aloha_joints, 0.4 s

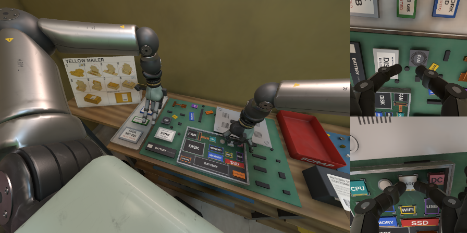R joints 118 11 -128 100 -53 21 -105, 519 -53 37, 0 2 -100, 21 -98 -2, 11, tips 0 -13 144, 23 87 140, 0 15 145, -23 87 141. L joints 136 58 -128 120 -81 20 -23, 446 332 134, 0 0 -100, 98 20 0, 21, tips 0 20 145, 23 -102 130, 0 -18 146, -23 -102 130. Torso joints 626. Base. Head 30 48. Camera 121 41 551, 58 34 -74, 50 -86 0
[2.367, 1.013, -2.242, 2.088, -1.406, 0.355, -0.397, 0.16, 0.000, 0.020, 0.145, 0.023, -0.102, 0.130, 0.000, -0.018, 0.146, -0.023, -0.102, 0.130, 2.060, 0.196, -2.238, 1.752, -0.919, 0.372, -1.835, 0.08, 0.000, -0.013, 0.144, 0.023, 0.087, 0.140, 0.000, 0.015, 0.145, -0.023, 0.087, 0.141, 0.626, 0.000, 0.000, 0.000, 0.528, 0.833]

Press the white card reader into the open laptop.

[2.369, 1.015, -2.241, 2.091, -1.408, 0.356, -0.396, 0.16, 0.000, 0.020, 0.145, 0.023, -0.104, 0.129, 0.000, -0.018, 0.147, -0.023, -0.104, 0.129, 2.068, 0.200, -2.234, 1.761, -0.923, 0.377, -1.832, 0.00, 0.000, -0.010, 0.143, 0.023, 0.087, 0.140, 0.000, 0.011, 0.145, -0.023, 0.087, 0.141, 0.626, 0.000, 0.000, 0.000, 0.528, 0.833]
